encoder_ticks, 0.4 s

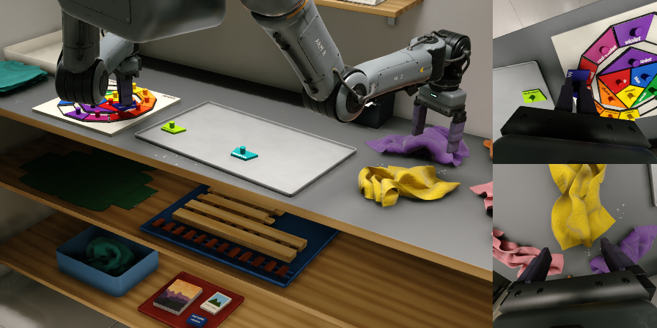R joints 32 -1 -1 64 3 -96 7, 607 -236 124, 0 0 -100, 15 99 0, 94. L joints -10 -3 40 107 24 -99 -74, 260 501 74, 0 1 -100, 18 98 1, 13. Torso joints 558. Base. Camera -629 -980 768, 59 66 -46, 75 -66 2
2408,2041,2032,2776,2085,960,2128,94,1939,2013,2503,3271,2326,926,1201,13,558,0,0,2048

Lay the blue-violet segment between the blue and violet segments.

2408,2041,2032,2775,2085,960,2128,94,1967,2042,2550,3228,2384,920,1292,0,558,0,0,2048
